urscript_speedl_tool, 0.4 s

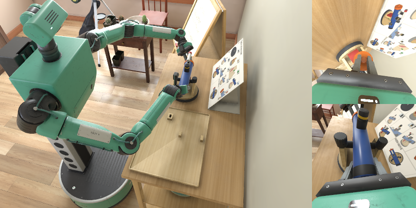R 134 994 993, 40 58 71, 91 -34 -24, 58. L 193 985 1238, 29 47 -83, 68 -71 -17, 18. Base. Camera 1100, -3 75 66, 100 4 0

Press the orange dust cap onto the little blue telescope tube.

speedl(in_tool([0.009, -0.002, 0.011, 0.00, 0.00, 0.00]), a=5) # right
rq_move(145) # right
speedl(in_tool([-0.016, 0.001, 0.014, 0.00, 0.00, 0.00]), a=5) # left
rq_move(255) # left
set_base([0.000, 0.000, 0.000])
